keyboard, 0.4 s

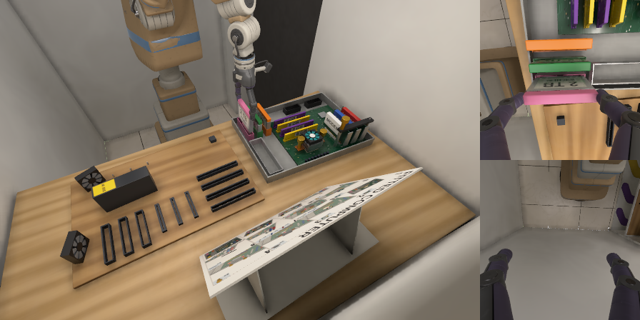R -828 222 1086, 0 100 0, 44 0 -90, 126, tips 0 -74 146, 0 74 147. L 3 480 642, 0 100 0, 39 0 -92, 93, tips 0 56 146, 0 -54 147. Base. Camera 602, -2 76 64, 100 3 0

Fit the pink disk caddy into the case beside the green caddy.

L> a1 f5 x15
